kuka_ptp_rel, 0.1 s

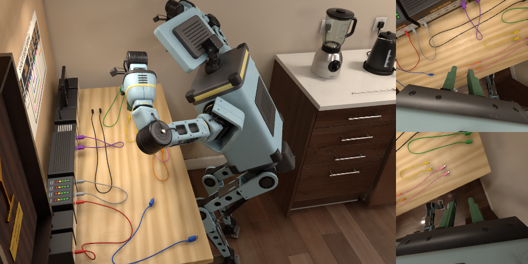R joints 153 59 -78 113 116 -112 49, 411 -287 321, 14 3 -99, 21 -98 0, 31. L joints 149 59 -74 114 115 -113 50, 410 284 321, 15 -3 -99, -21 -98 0, 26. Torso joints 335. Base. Camera -74 1544 1184, 13 -79 -59, -98 -20 5

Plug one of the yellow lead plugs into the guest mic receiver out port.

R: PTP_REL {A1 0.01, A2 -0.13, A3 -0.02, A4 -0.05, A5 -0.01, A6 0.01, A7 0.07}
L: PTP_REL {A1 -0.05, A2 0.10, A3 -0.01, A4 -0.03, A5 -0.05, A6 0.01, A7 -0.13}
SET_base({forward 0.5, left -1.0, turn_left -0.24})
